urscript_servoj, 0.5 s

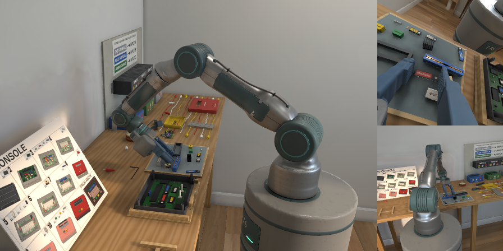R joints 40 57 78 -14 89 -21, 363 -361 21, -68 25 -69, 25 96 9, 55. Torso joints 130. Base. Camera 590 947 660, -21 -91 -35, -98 21 4
servoj([0.7008, 0.9978, 1.3694, -0.2523, 1.5480, -0.3735])
rq_move(99)
set_torso([0.130])
set_base([0.000, 0.000, 0.0000])

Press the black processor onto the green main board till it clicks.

servoj([0.7023, 1.0033, 1.3627, -0.2504, 1.5518, -0.3784])
rq_move(127)
